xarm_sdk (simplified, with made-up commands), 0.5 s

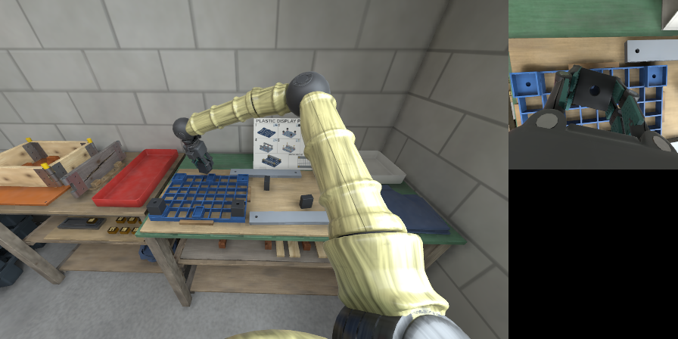R 910 -228 133, 22 -28 -93, -78 -62 0, 49. Base. Head -31 35. Camera 126 -46 628, 70 -42 -57, -52 -86 0
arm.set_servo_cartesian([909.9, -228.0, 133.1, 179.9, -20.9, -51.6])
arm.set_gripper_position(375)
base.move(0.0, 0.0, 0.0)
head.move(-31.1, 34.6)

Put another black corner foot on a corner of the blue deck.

arm.set_servo_cartesian([981.5, -125.5, 128.7, 180.6, -21.4, -36.5])
arm.set_gripper_position(309)
base.move(0.2, 0.0, 0.0)
head.move(-30.9, 34.6)
